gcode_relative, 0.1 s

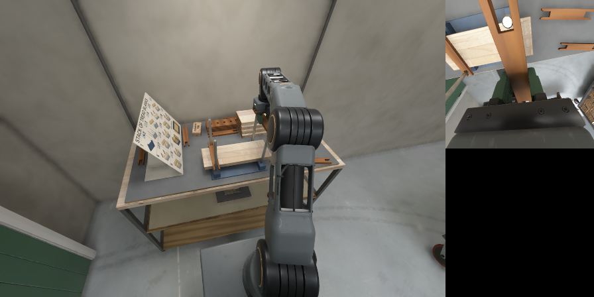R 592 -159 279, 0 -7 -100, 1 -100 7, 31. Base. Head -12 46. Camera 19 150 727, 68 -14 -72, -20 -98 0

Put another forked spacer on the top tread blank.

G91 G1 X-0.3 Y0.1 Z-7.3 A0.0 B0.0 C0.0 S0.0
